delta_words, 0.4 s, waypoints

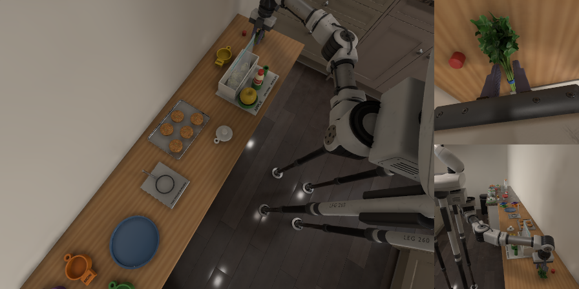R 216 761 805, -14 97 -21, 84 0 -54, 23. Base. Camera 1700, 3 95 32, 100 -3 0

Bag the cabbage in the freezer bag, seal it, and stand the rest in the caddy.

R left 1 down 9 tipaway 0 close 4
